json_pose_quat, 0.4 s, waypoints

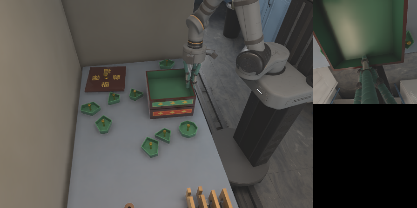R 374 -90 101, 5 17 -98, 32 -94 -14, 13. Base. Camera 792 654 856, -22 -65 -73, -95 31 0
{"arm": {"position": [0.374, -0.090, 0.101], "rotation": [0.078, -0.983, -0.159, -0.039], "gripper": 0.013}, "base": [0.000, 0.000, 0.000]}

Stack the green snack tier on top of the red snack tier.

{"arm": {"position": [0.374, -0.090, 0.098], "rotation": [0.077, -0.983, -0.160, -0.041], "gripper": 0.000}}
